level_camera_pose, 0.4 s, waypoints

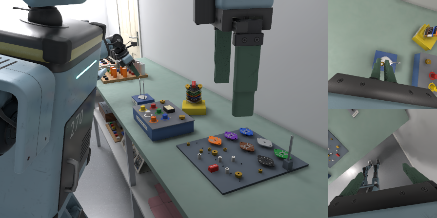R 78 106 326, 0 100 0, -2 0 -100, 110. L -163 377 1460, 47 87 19, 38 -1 -92, 11. Base. Camera 547, -2 37 93, 100 4 0
R519527331500600500498500400110 L459594615547587519538499408011 B500500500

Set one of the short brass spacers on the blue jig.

L461596616547586519539499408008
